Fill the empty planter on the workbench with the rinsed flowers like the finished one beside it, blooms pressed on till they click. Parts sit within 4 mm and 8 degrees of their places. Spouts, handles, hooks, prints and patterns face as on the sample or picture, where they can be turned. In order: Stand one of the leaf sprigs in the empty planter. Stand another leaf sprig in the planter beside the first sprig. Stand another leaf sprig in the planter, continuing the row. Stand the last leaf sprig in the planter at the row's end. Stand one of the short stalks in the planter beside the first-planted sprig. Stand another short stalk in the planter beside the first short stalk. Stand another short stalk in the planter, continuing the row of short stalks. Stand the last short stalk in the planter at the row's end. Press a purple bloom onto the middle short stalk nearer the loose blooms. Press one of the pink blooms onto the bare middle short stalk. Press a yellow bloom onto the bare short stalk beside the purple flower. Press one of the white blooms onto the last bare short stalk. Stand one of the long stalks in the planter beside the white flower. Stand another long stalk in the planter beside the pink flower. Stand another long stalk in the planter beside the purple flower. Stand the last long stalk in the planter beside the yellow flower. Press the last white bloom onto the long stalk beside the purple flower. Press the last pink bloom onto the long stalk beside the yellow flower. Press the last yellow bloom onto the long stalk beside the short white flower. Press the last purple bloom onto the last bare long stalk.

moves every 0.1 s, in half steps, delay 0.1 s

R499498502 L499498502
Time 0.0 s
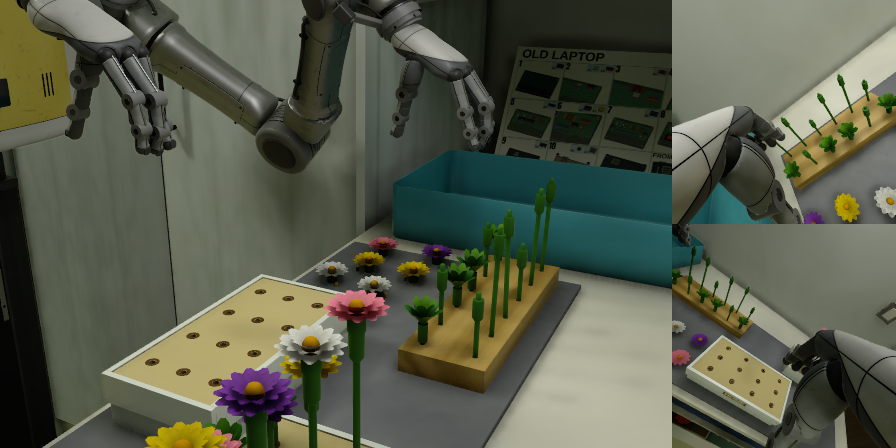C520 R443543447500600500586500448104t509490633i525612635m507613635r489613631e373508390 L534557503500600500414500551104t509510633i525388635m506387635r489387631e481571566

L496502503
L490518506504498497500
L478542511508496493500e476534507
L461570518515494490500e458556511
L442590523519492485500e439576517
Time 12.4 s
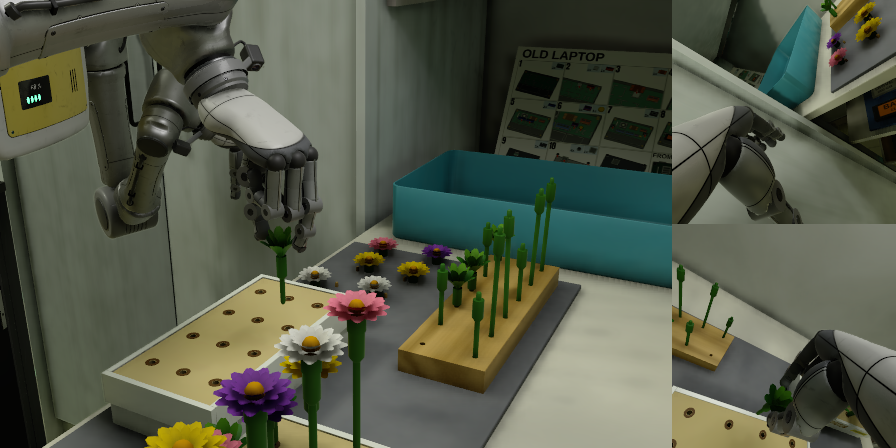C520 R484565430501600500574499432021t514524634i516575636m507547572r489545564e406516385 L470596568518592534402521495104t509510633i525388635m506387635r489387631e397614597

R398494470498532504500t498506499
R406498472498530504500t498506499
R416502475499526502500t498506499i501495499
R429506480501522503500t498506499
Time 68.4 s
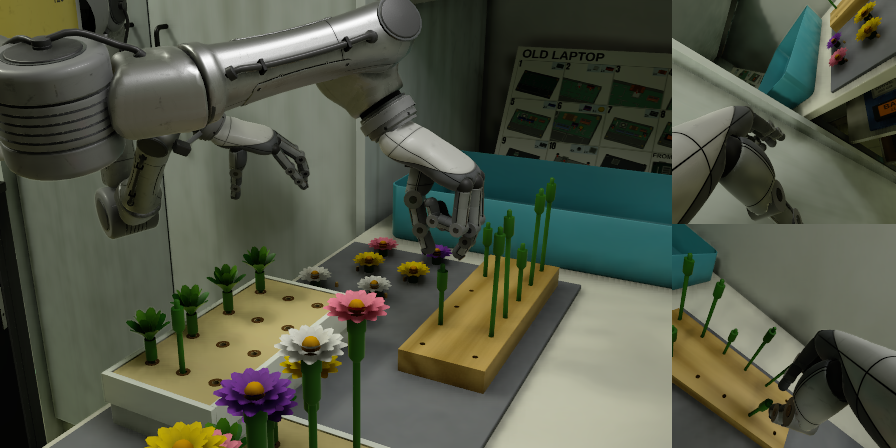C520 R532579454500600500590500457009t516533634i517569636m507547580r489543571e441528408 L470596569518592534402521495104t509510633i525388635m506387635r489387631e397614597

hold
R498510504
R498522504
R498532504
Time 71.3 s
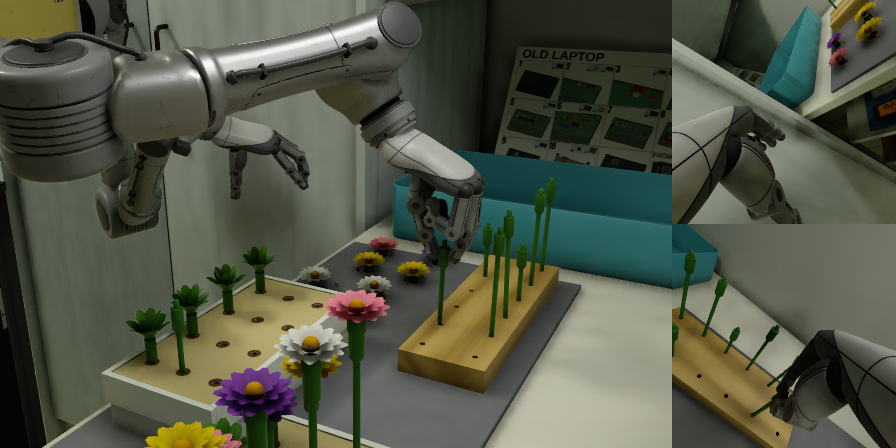C520 R531577454500600500591500458001t517538634i517563636m507548571r489544564e441527408 L470596569518592534402521495104t509510633i525388635m506387635r489387631e397614597

R439438478500482500500
R417448469499476502500
R404458464499474502500
R398468461500472500500
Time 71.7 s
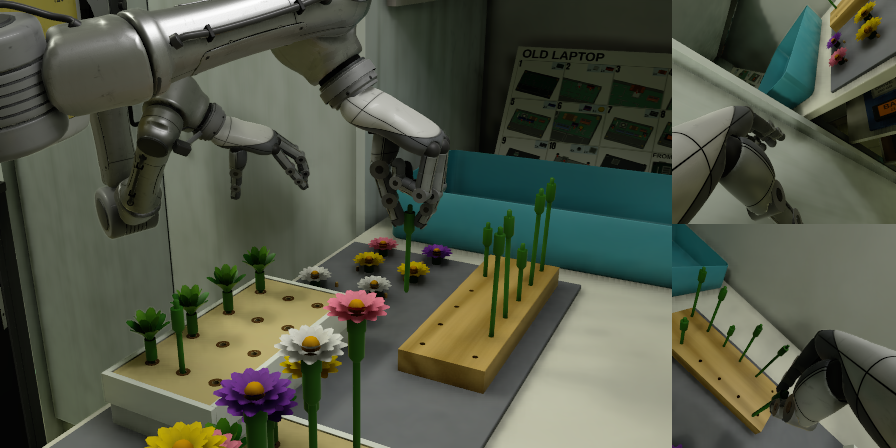C520 R519567449500600500595499469001t517538634i517563636m507548571r489544564e432522399 L470596569518592534402521495104t509510633i525388635m506387635r489387631e397614597

R397474460502470501500
R397480460501470503500t500506499i501493498r500501500
R397484460501470503500
R396488462501470503500
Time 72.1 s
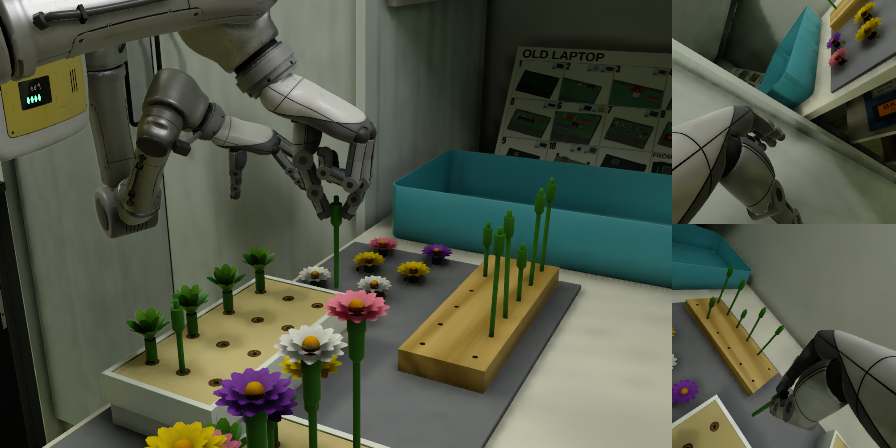C520 R498562441501600500599499490001t516538634i517562636m507548571r489545564e410516387 L470596568518592534402521495104t509510633i525388635m506387635r489387631e397614597

R400492462501472503500
R407496466502474501500
R420502471502476501500
R435506477502482501500
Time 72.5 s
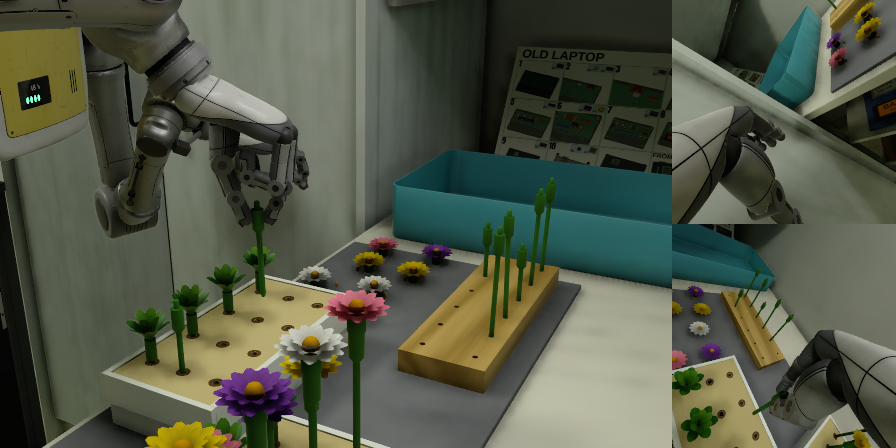C520 R478561433501600500600499509001t516538635i517562636m507548571r489545564e385507380 L470595568518592534402521495104t509510633i525388635m506387635r489387631e397614597

R455512483499486502500
R471514491
R484512496502496501500
R493508501502498501500
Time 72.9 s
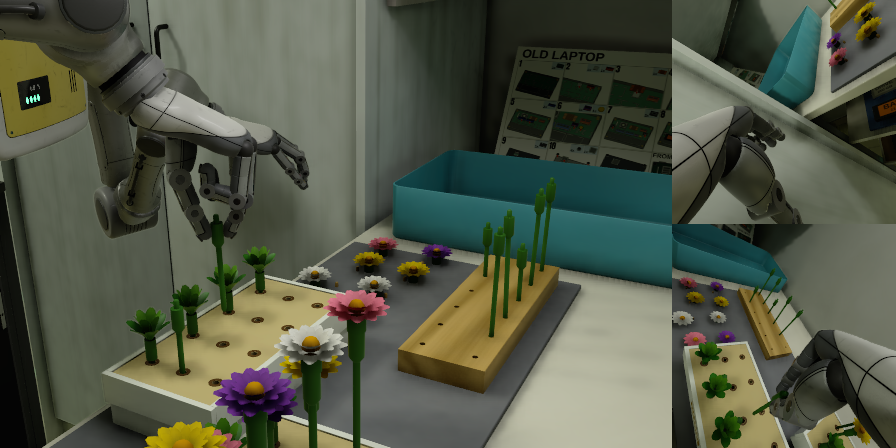C520 R470563430500600499598500517001t516538635i517562636m507548571r489545564e373500380 L470596568518592534402521495104t509510633i525388635m506387635r489387631e398614597

hold
hold
hold
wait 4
R498512504
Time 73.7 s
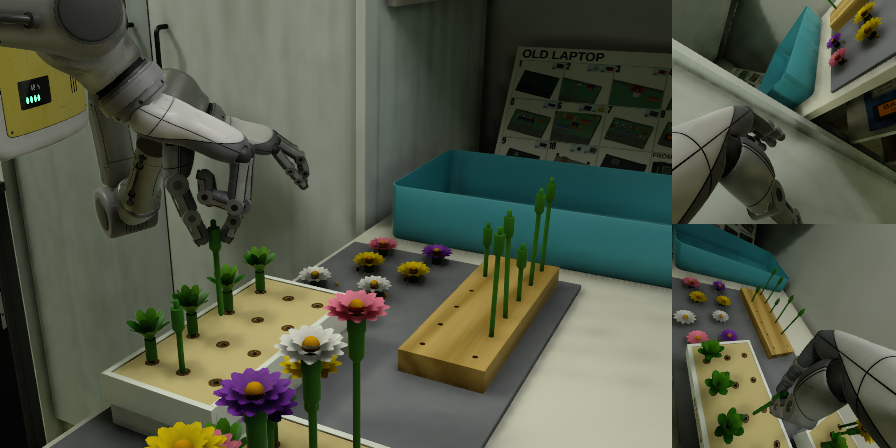C520 R470564429500600500598500518001t516538635i517562636m507548571r489545564e372500380 L470596568518592534402521495104t509510633i525388635m506387635r489387631e398614597

R498528504
R498536504
R499530502
R497520501
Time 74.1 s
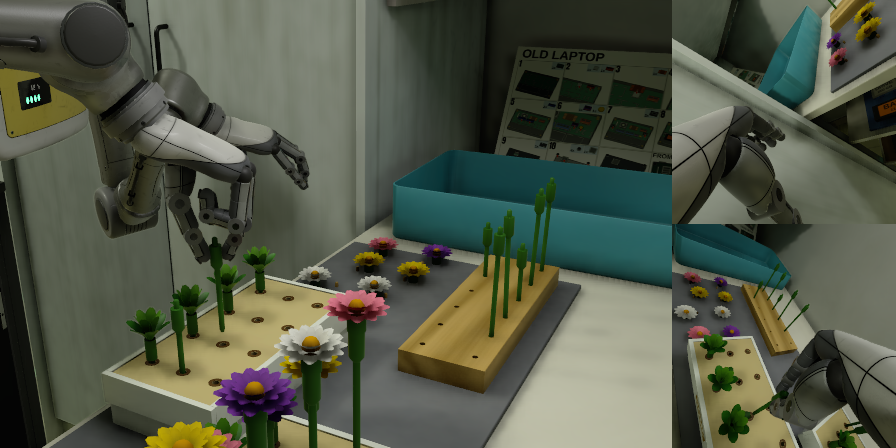C520 R470570430500600500598500518001t516538635i517562636m507548571r489545564e373503380 L470596568518592534402521495104t509510633i525388635m506387635r489387631e398614597

R496512503
R498508504
R498506504
R499504502
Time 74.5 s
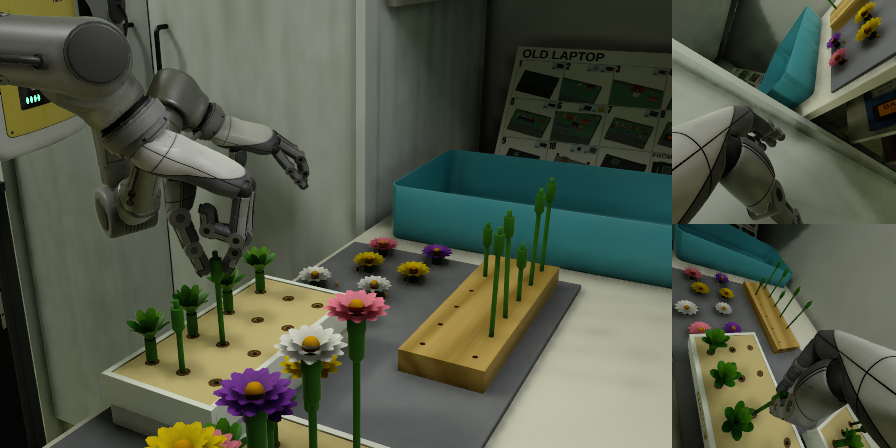C520 R470573430500600500598500518001t516538635i517562636m507548571r489545564e373504380 L470595568518592534402521495104t509510633i525388635m506387635r489387631e398614597

R498504504
hold
R498500504
R499498502
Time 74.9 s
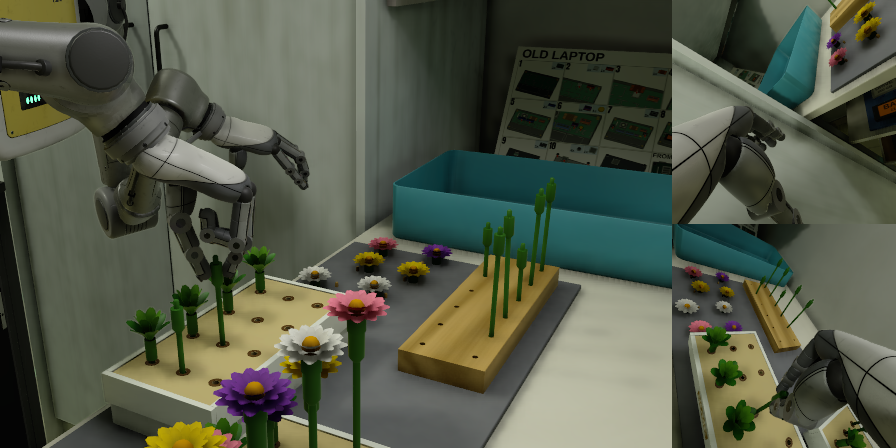C520 R470574430500600500598500518001t516538635i517562636m507548571r489545564e374505380 L470596568518592534402521495104t509510633i525388635m506387635r489387631e398614597

hold
R499500502
R499508502
R501518503499500502500
R501522503
R499520502t501507498i501495499
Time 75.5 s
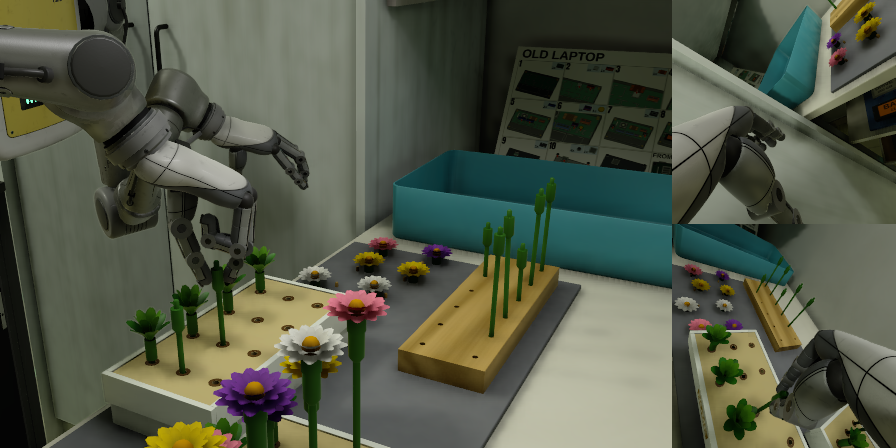C520 R470576430500600500598500518001t516538635i517562636m507548571r489545564e374506380 L470596568518592534402521495104t509510633i525388635m506387635r489387631e398614597

R498514504
R498506504500500500500t500505499i500496499
Rt500501500i500498499
R499498502t500499500i500500499
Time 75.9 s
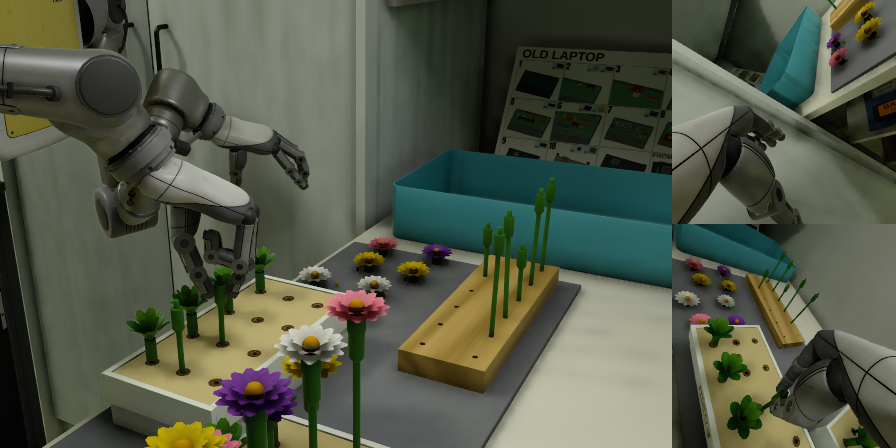C520 R470580430499600500598501518001t516538634i517563636m507548571r489545564e375508379 L470596568518592534402521495104t509510633i525388635m506387635r489387631e398614597

Rt500499500
Rt500499500i500501500
Rt500499500i500501500
Rt499497500i499503500
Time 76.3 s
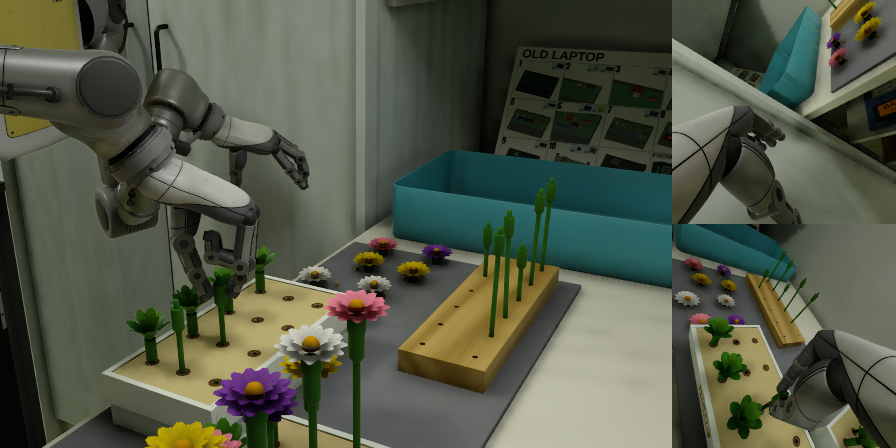C520 R470580430499600500598501518004t516536635i517564636m507548571r489545564e375508379 L470596568518592534402521495104t509510633i525388635m506387635r489387631e397614597

Rt499496500i499505500m500500502r500499502
Ri499504500m500498504r500499505
Rm500498505r500499505
Rm500499504r500499505
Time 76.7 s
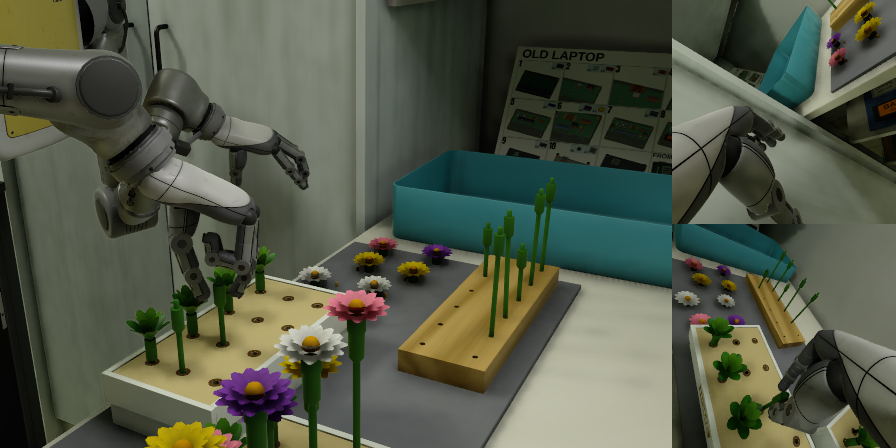C520 R470580430499600500598501518009t515532635i517568635m507546574r489544567e375508379 L470596568518592534402521495104t509510633i525388635m506387635r489387631e398614597

hold
Rm500500502
Rm500500502
hold
Rm499501502
hold
R498496504
R498480504m500501501
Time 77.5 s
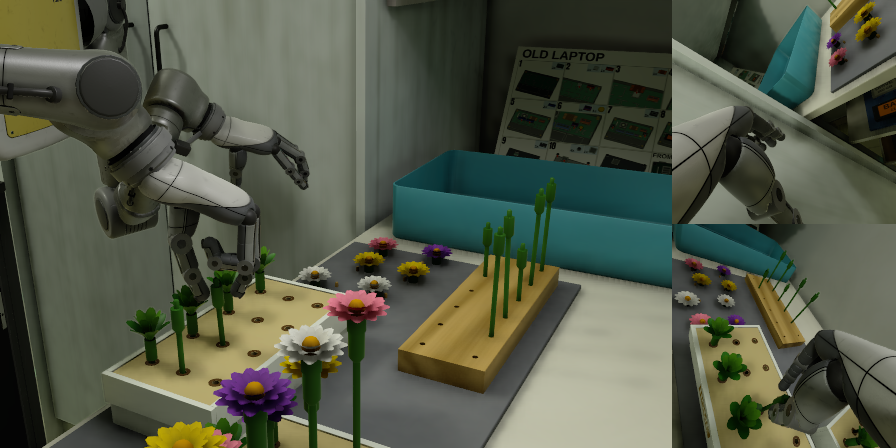C520 R470580430499600500598501518009t515532635i516569635m507546580r489543571e375508379 L470596568518592534402521495104t509510633i525388635m506387635r489387631e398614597

R499460502
R504440505
R515432510500504500500i500501500
R546436525500508500500
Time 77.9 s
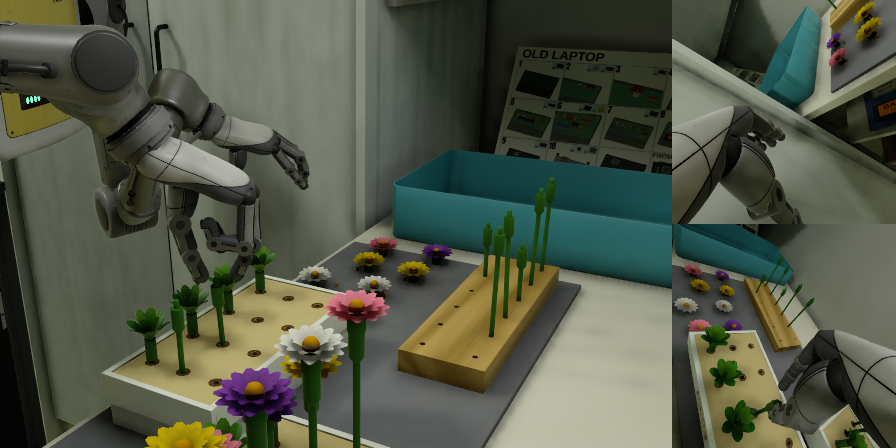C520 R470573430499600500598501518010t515532635i516569635m507547580r489543571e375505380 L470596568518592534402521495104t509510633i525388635m506387635r489387631e397614597

R578446537500512500500
R598458546500514500500
R601466550498516499500
R600474551498516499500
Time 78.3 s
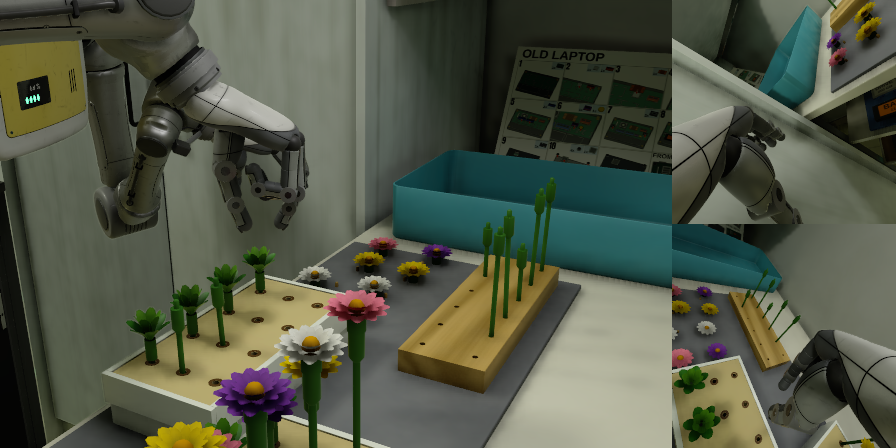C520 R484562436499600501599501511010t515532635i517570635m507547581r489543571e391511381 L470596568518592534402521495104t509510633i525388635m506387635r489387631e398614597

R600478551499516497500
R602484551499516497500
R605488550499518497500
R604494551498518499500
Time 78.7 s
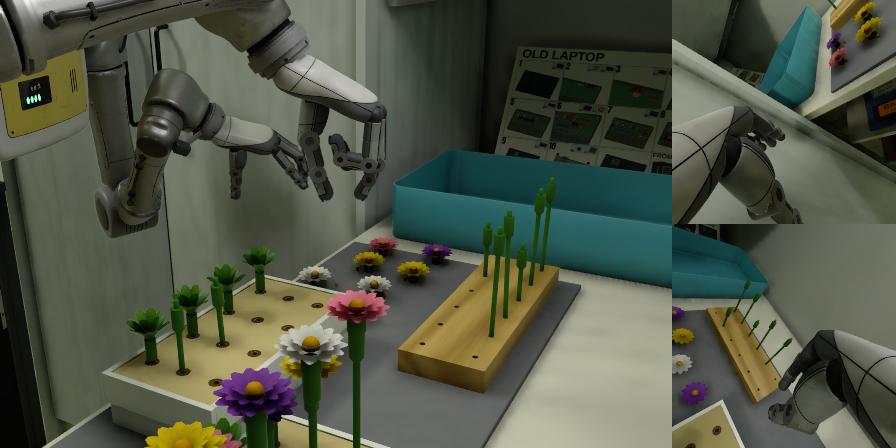C520 R508557447499600501600501498010t515532635i517570636m507547581r489543571e421517392 L470595568518592534402521495104t509510633i525388635m506387635r489387631e397614597

R602498551498516499500
R602504551497516496500
R602508551497518496500
R601516550497518496500
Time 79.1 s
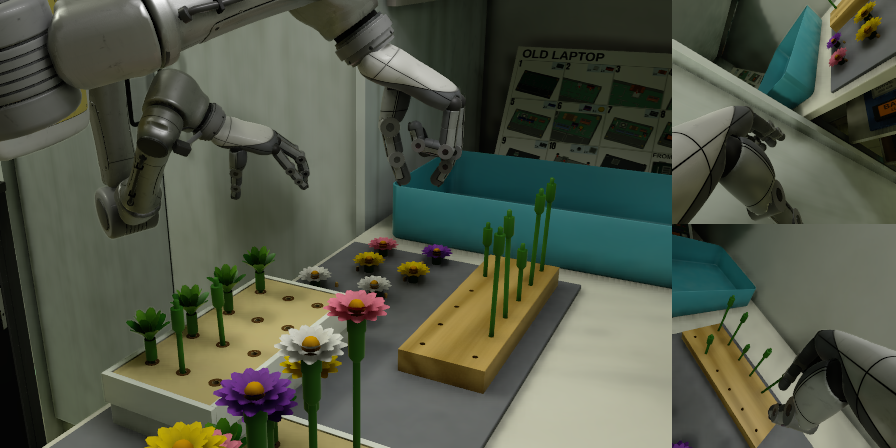C520 R527557456498600501599502487010t515532635i517570636m507547581r489543571e437518403 L470596568518592534402521495104t509510633i525388635m506387635r489387631e397614597

R601524548499516497500
R596540545499514497500
R588552543499514497500
R567562532498512495500
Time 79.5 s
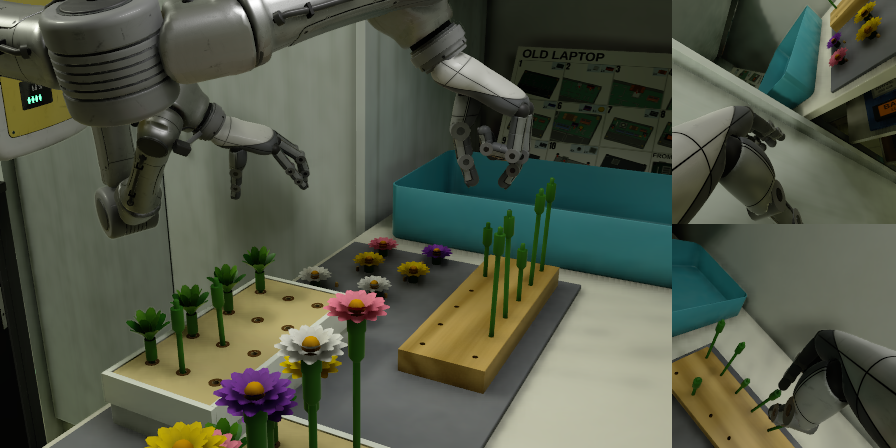C520 R548562466498600501597502476010t515532635i517570636m507547581r489543571e453519421 L470596569518592534402521495104t509510633i525388635m506387635r489387631e397614597

R545566522498508495500
R522560510
R508548502499502497500
R501532498
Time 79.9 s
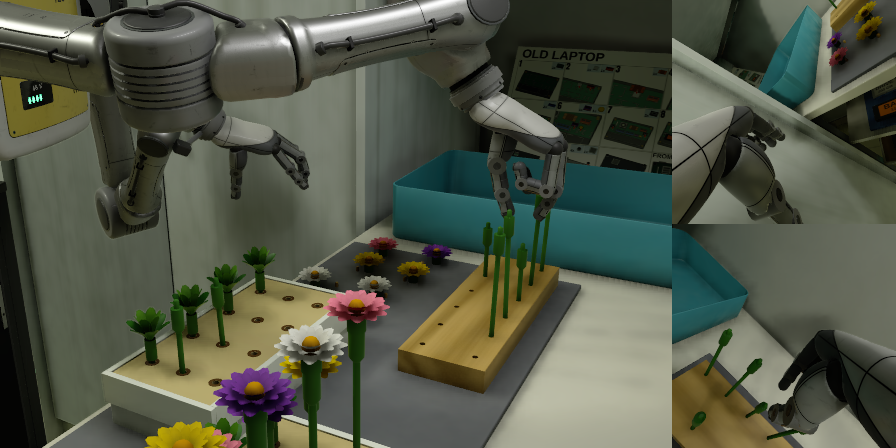C520 R559574471499600500595501470010t515532635i517570636m507547581r489543571e459524433 L470596569518592534402521495104t509510633i525388635m506387635r489387631e397614597

R498516499
hold
R497500501
hold
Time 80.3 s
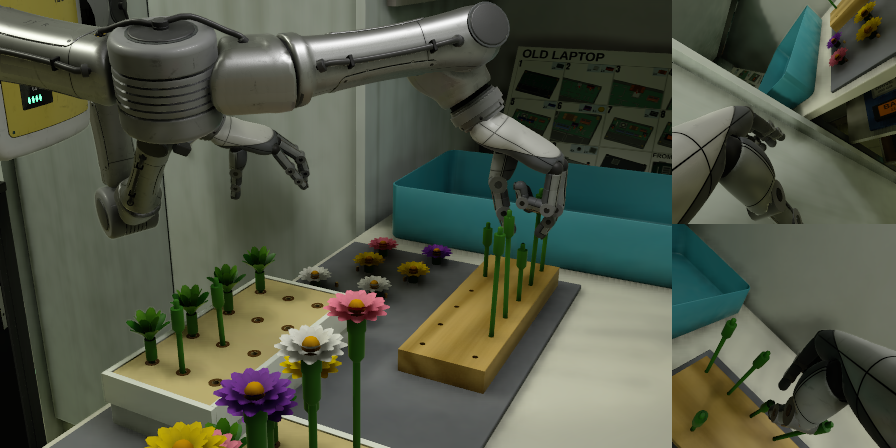C520 R559579471500600500595500470010t515532635i517570636m507547581r489543571e459526433 L470596569518592534402521495104t509510633i525388635m506387635r489387631e397614597

hold
hold
hold
R496498498
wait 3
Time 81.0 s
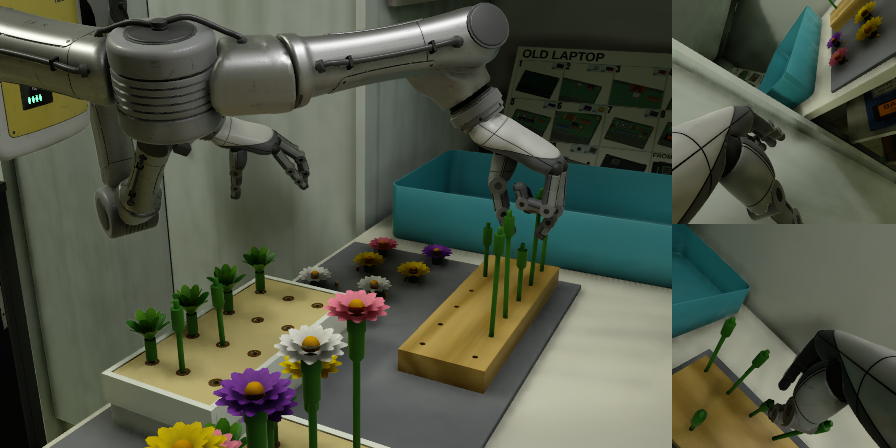C520 R559579470500600500595500470010t515532635i517570636m507547581r489543571e459526433 L470596569518592534402521495104t509510633i525388635m506387635r489387631e397614597

R496510503
R495522502
R496532500
R497532501
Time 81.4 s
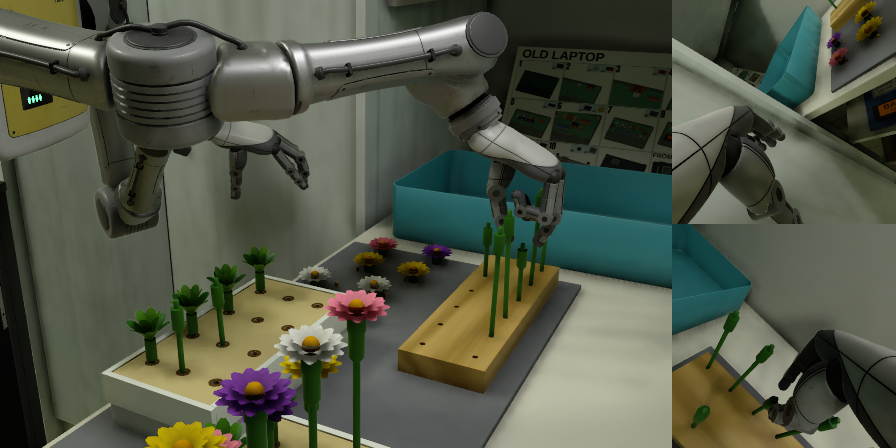C520 R559582470500600500595500470010t515532635i517570636m507547581r489543571e459527433 L470596569518592534402521495104t509510633i525388635m506387635r489387631e397614597

R497526501
R497516501
R497508501
hold
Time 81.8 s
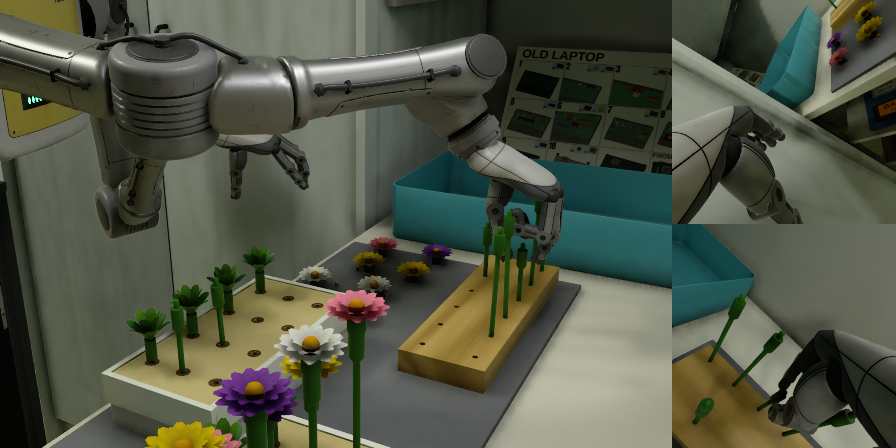C520 R559588470500600500595500470010t515532635i517570636m507547581r489543571e459530433 L470596569518592534402521495104t509510633i525388635m506387635r489387631e397614597

hold
Rt501504500i500498500
Rt501507500i500495500
Ri500495500
Rt501506500i500495500
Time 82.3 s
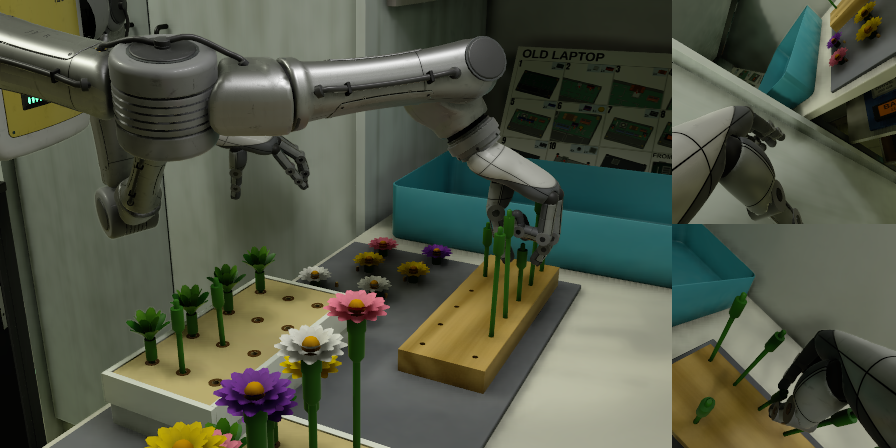C520 R559588470500600500595500470004t516537635i517567636m507547581r489543571e459530433 L470596569518592534402521495104t509510633i525388635m506387635r489387631e397614597

Rt501506500i501494500
Rt500503499i500497499
Rt501506497i501494497m500500497r500500498
Rt501506497r500500497
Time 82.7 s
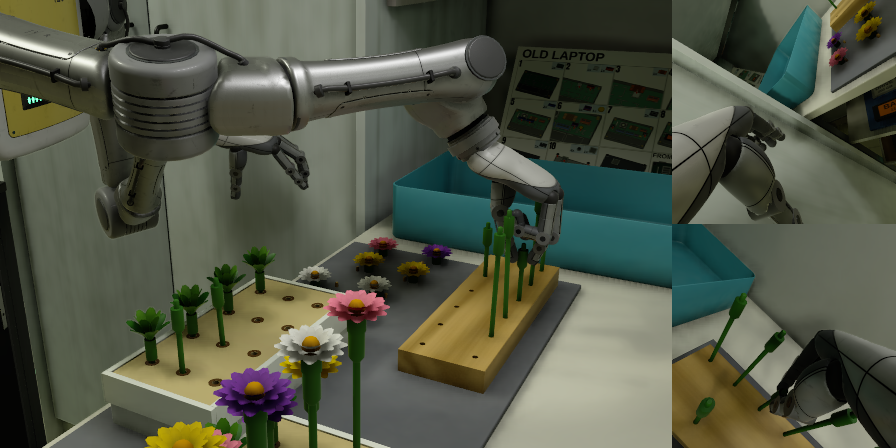C520 R559588470500600500595500470001t517539635i517565636m507547581r489543571e459530433 L470596569518592534402521495104t509510633i525388635m506387635r489387631e397614597

Rt501509497i501493498m500500496r500500497
Rt501508498m500500497r500500497
hold
Rt501507498m500500497r500501497
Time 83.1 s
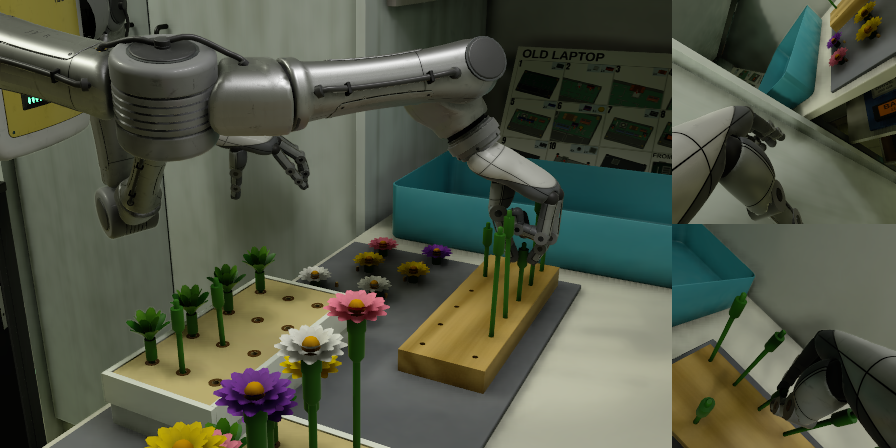C520 R559588470500600500595500470000t517540634i517564635m507548577r489543567e459530433 L470596569518592534402521495104t509510633i525388635m506387635r489387631e397614597

hold
R497494501t501508498m500500497
R497482501
R497466501
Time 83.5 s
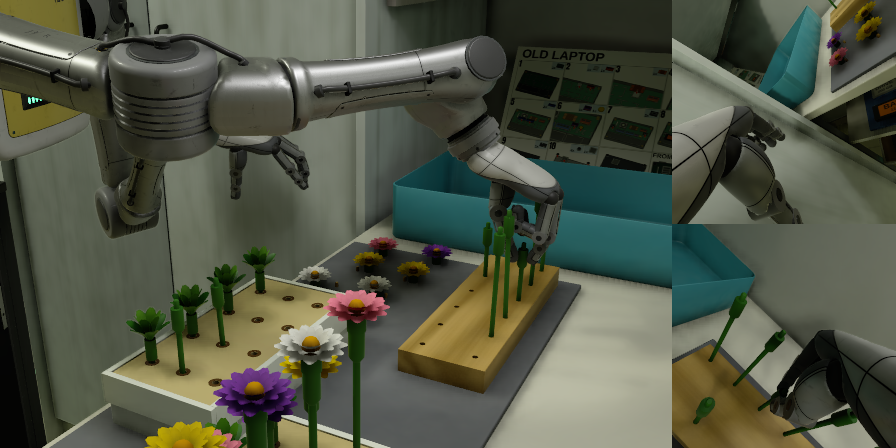C520 R559588470500600500595500470000t517540634i517564635m507548574r489544564e459530433 L470596569518592534402521495104t509510633i525388635m506387635r489387631e397614597

R497448501e505486503
R497434501e503476499
R497420501e506464501
R497408501
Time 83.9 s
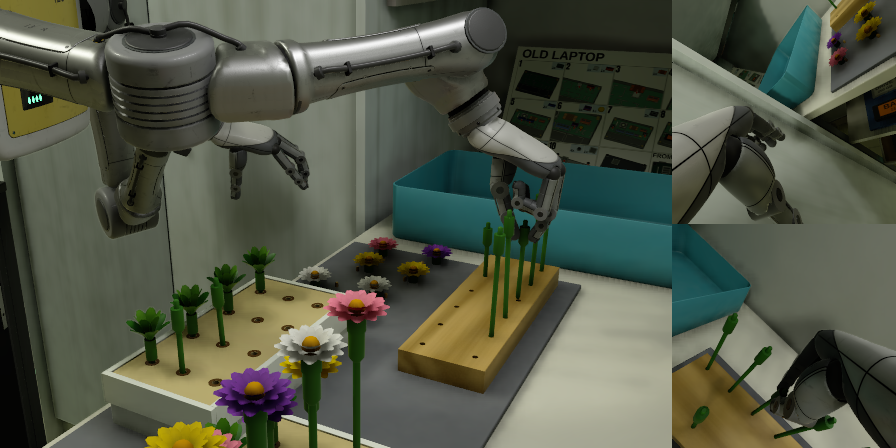C520 R559576470500600500595500470000t517540635i517564636m507548573r489544564e459524432 L470596569518592534402521495104t509510633i525388635m506387635r489387631e397614597

R495398502
R488392498
R473392492502498501500
R453402486502494501500
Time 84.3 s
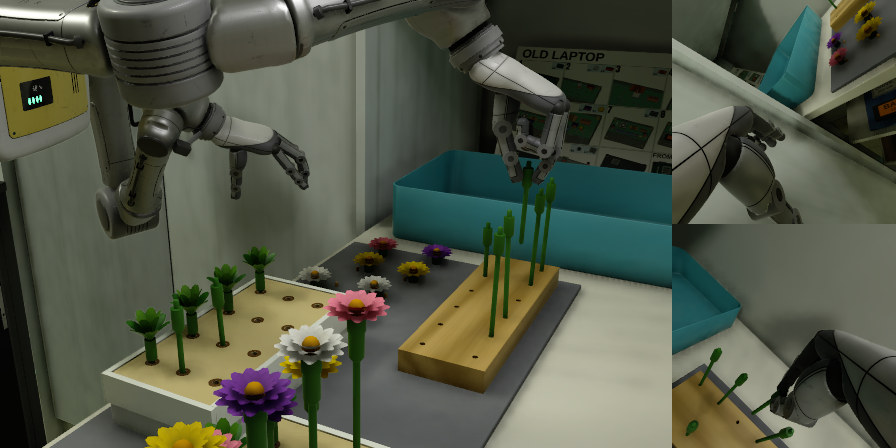C520 R558559470501600500595499470000t517540635i517564636m507548573r489544564e459516431 L470596569518592534402521495104t509510633i525388635m506387635r489387631e398614597

R433418477502492501500
R414442470501492503500e457486436
R402464467501490503500 Le502498501
R395484466503490504500
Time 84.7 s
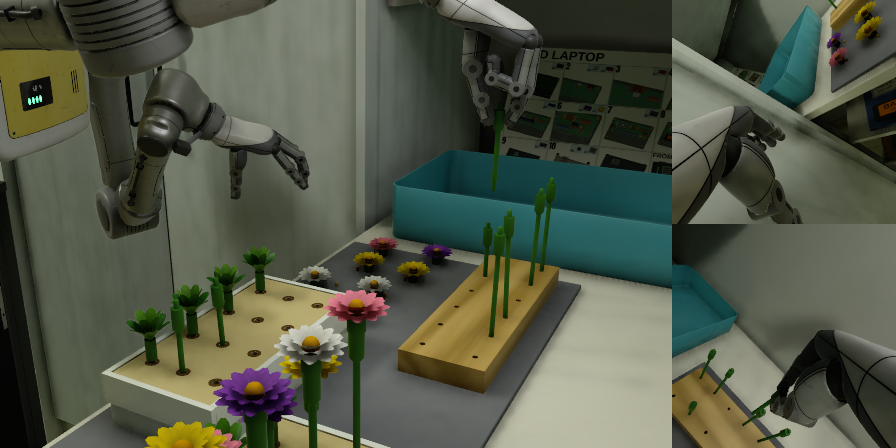C520 R545542466501600501597500474000t517540635i517564636m507548573r489544564e452509420 L470596569518592534402521495104t509510633i525388635m506387635r489387631e398615597

R394498465503490504500e433508425
R392514464503490504500e429520430
R395520466503488504500e423520431 Le503500499
R395526466503488504500
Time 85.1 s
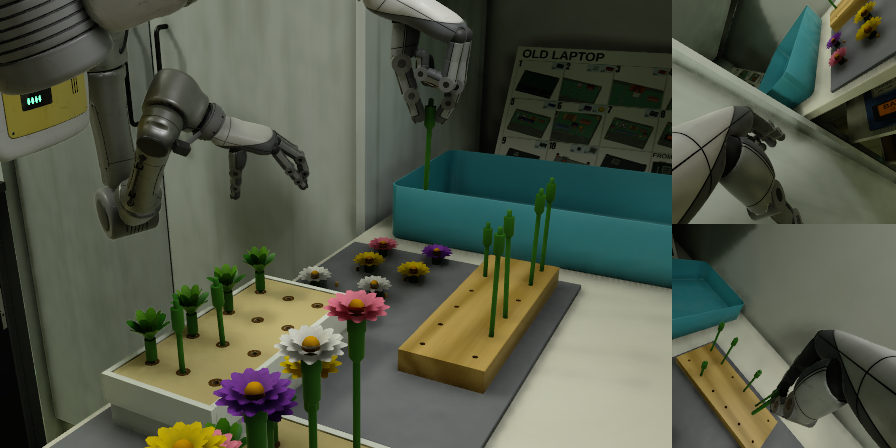C520 R524541459500600502598500481000t517540635i517564636m507548573r489544564e438510404 L470596569518592534402521495104t509510633i525388635m506387635r489387631e398615597

R396532469503490504500
R396540469503490504500
R402544470503490504500
R405548469503490504500
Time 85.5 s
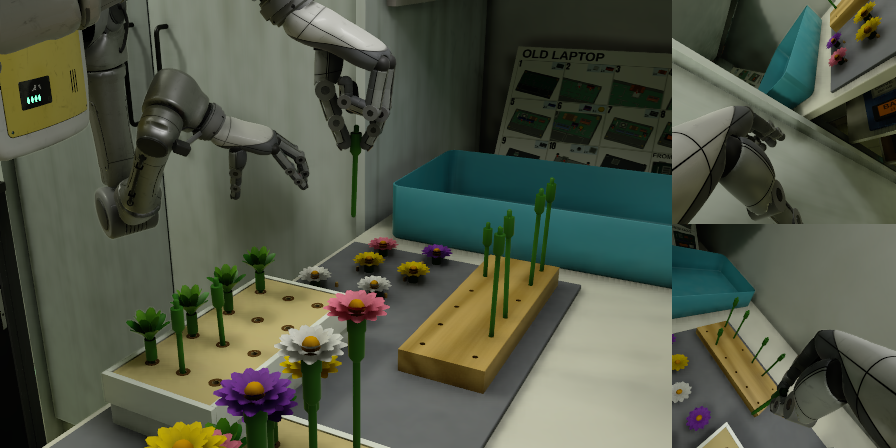C520 R503547452499600503599501489000t517540635i517564636m507548573r489544564e419512391 L470596569518592534402521495104t509510633i525388635m506387635r489387631e397614597

R412550473503492504500
R423548479503492504500
R440544486501494503500
R457538488501496503500t500507498i501492498m500500499r500501499
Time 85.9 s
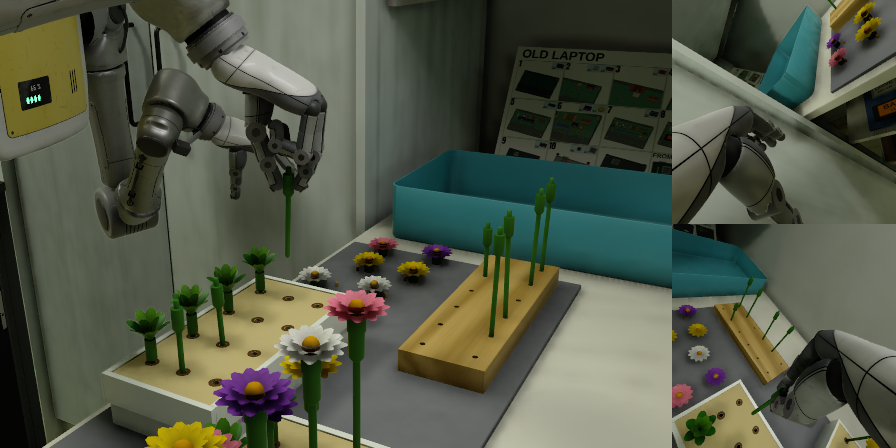C520 R486557446497600504600503495000t517540635i517564636m507548573r489544564e400512383 L470595568518592534402521495104t509510633i525388635m506387635r489387631e398614597

R473528492
R484520496500498500500
R491512500
hold
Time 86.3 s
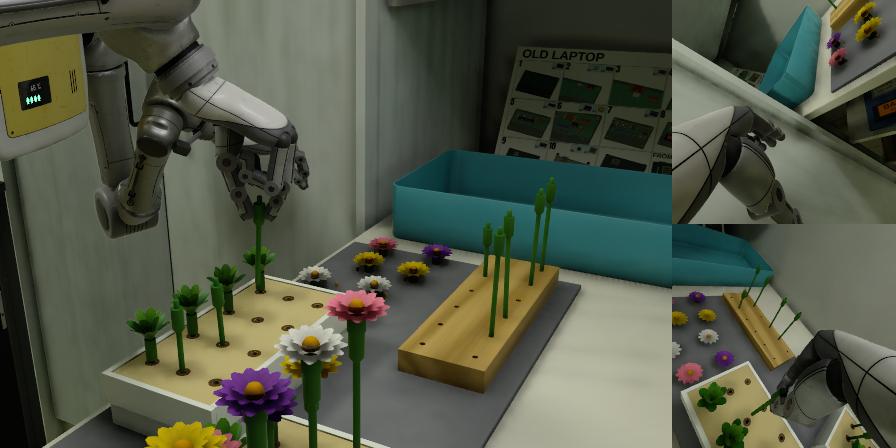C520 R479563444497600504600503497000t517540635i517564636m507548572r489545563e393512381 L470596568518592534402521495104t509510633i525388635m506387635r489387631e398614597

R498500504
hold
hold
hold
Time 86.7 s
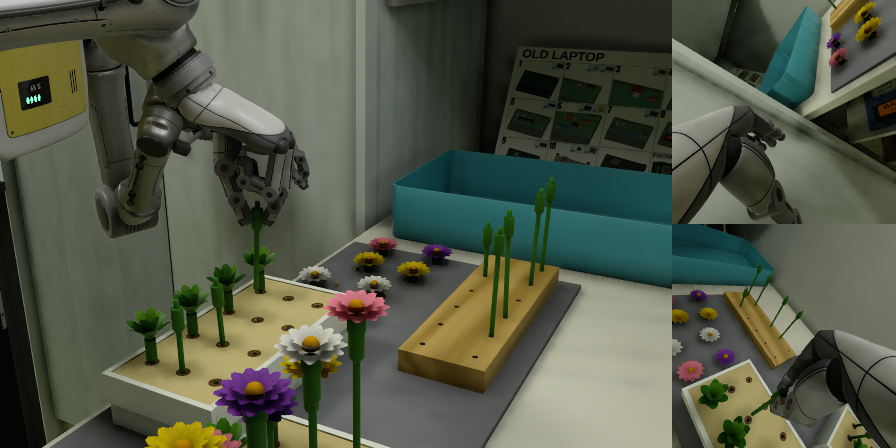C520 R479564444497600504600503497000t517540635i517564636m507548572r489545563e393513381 L470596568518592534402521495104t509510633i525388635m506387635r489387631e398614597

hold
hold
R498498504
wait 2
R492512502497500494500
R488526501493500487500
R488534501494500490500
R493530501497500494500
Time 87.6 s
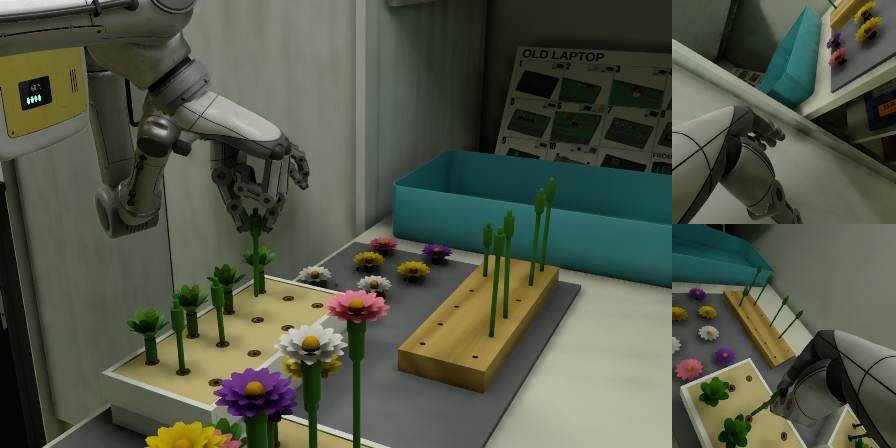C520 R478567443501600502600499497000t517540635i517564636m507548572r489545563e391513381 L470596568518592534402521495104t509510633i525388635m506387635r489387631e398614597

R496522503
R498512504
R498506504
R499506502
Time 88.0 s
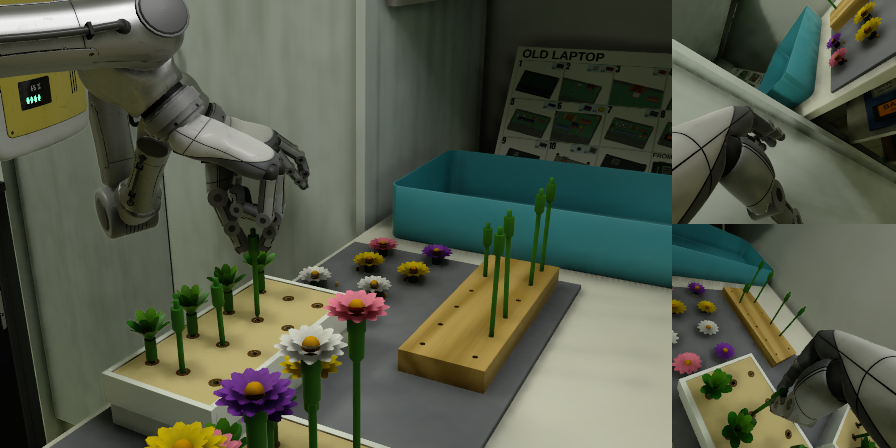C520 R477572443504600501600496497000t517540635i517564636m507548572r489545563e390515381 L470596568518592534402521495104t509510633i525388635m506387635r489387631e398614597

R497506501
R497506501
hold
hold
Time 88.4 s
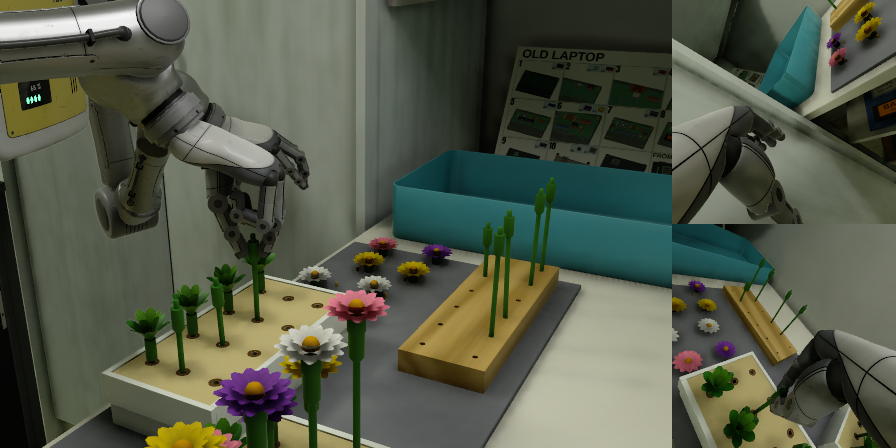C520 R477574443504600501600496497000t517540635i517564636m507548572r489545563e390516381 L470596568518592534402521495104t509510633i525388635m506387635r489387631e398614597

hold
R498508504
R498518504
R498524504
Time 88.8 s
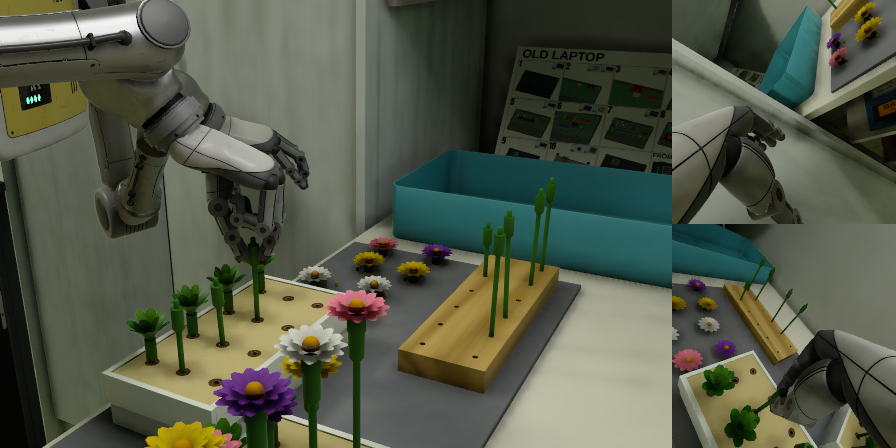C520 R477576443503600501600497497000t517540635i517564636m507548572r489545563e390517381 L470596569518592534402521495104t509510633i525388635m506387635r489387631e398614597

R499520502
R499514502
R499508502t500505499i501494499
Rt500502500i500498500
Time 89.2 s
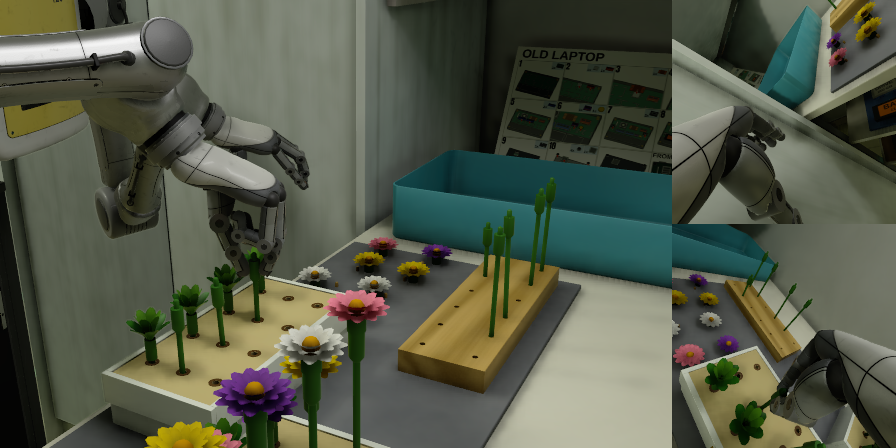C520 R477580443504600501600496497000t517539635i517564636m507548572r489545563e390519381 L470596568518592534402521495104t509510633i525388635m506387635r489387631e398614597

Rt500500499i500501500
Rt500500499
Rt500499499i500501499
Rt500499500
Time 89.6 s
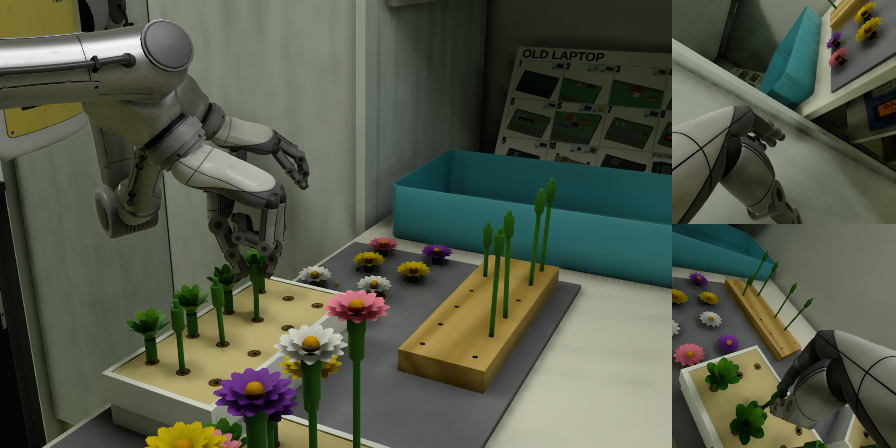C520 R477580443504600501600496497003t516538634i517565636m507548572r489545563e390519381 L470596568518592534402521495104t509510633i525388635m506387635r489387631e398614597

Rt499497500i499503500
Rt499494500i499505500m500500502r500499502
Rt499495500m500498504r500499505
Ri500501500m500499504r500499506
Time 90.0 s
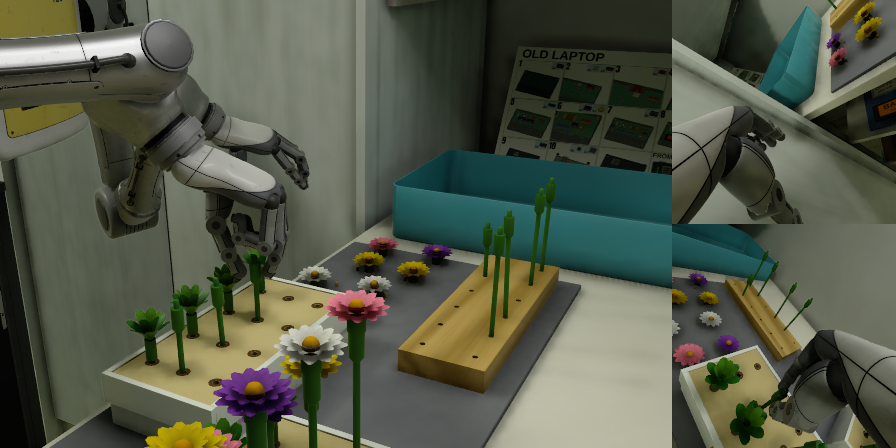C520 R477580443504600501600496497008t516534634i516568636m507548573r489545565e390519381 L470596568518592534402521495104t509510633i525388635m506387635r489387631e398614597

Rm500499504r500499505
hold
Rm500500502
Rt500501500m500500502r500500501
hold
R498494504m500501502
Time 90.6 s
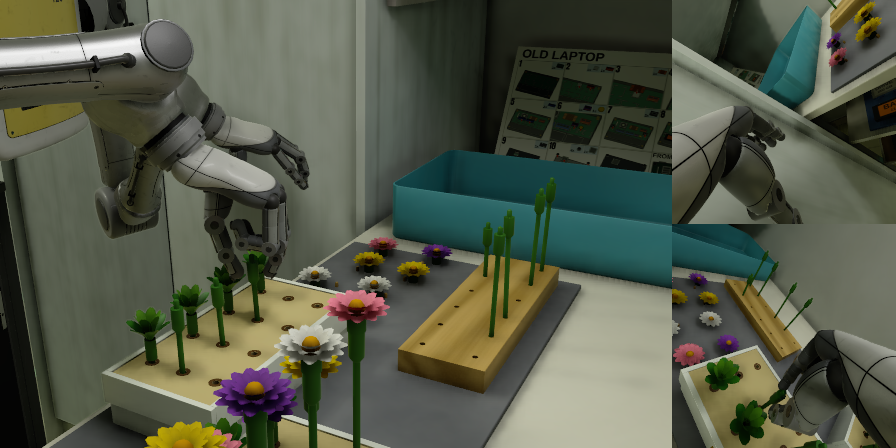C520 R477580443504600501600496497009t515532634i517569636m507546578r490543571e390519381 L470596568518592534402521495104t509510633i525388635m506387635r489387631e398614597

R498480504
R499464502
R503446504
R512436511500502500500
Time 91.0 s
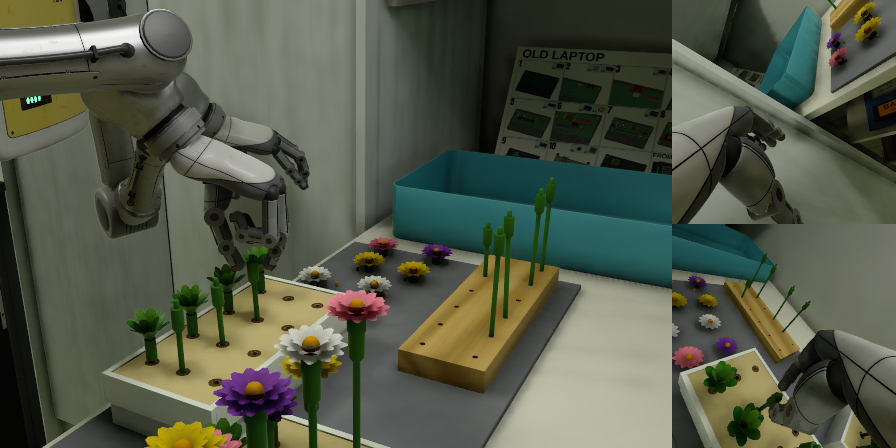C520 R477577443504600501600496497009t516533634i517569636m507547580r489544571e390517381 L470596568518592534402521495104t509510633i525388635m506387635r489387631e398614597

R539444528499506502500
R568462546499510502500
R587480558499512502500
R590490560500512500500
